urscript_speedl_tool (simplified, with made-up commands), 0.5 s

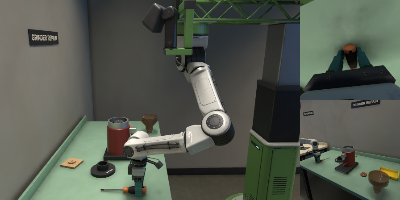R -45 624 910, 0 100 0, -9 -1 -100, 44. Base. Camera 640, 0 24 97, 100 0 0

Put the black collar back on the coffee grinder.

speedl(in_tool([0.000, 0.000, -0.019, 0.00, 0.00, 0.00]), a=5)
rq_move(103)
set_base([0.000, 0.000, 0.000])
